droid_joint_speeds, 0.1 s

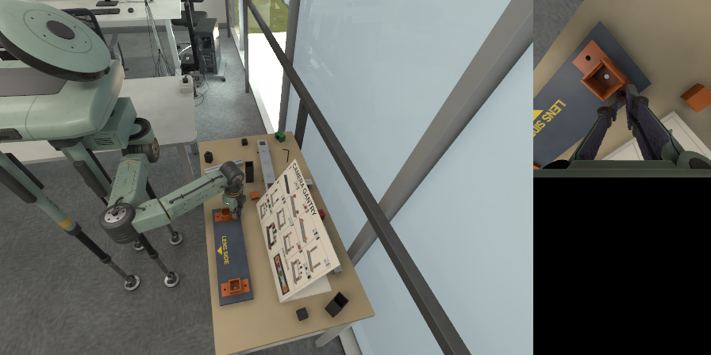R joints 93 95 -85 122 97 -91 69, 574 -209 39, 0 0 -100, 63 78 0, 12. Torso joints 620. Base. Camera 587 -794 939, 12 64 -76, 99 -14 4

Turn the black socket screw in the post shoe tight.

[-0.03, -0.03, 0.01, 0.03, -0.02, -0.03, -2.17, 0.81, 0.004, 0.000, 0.000, 0.00]
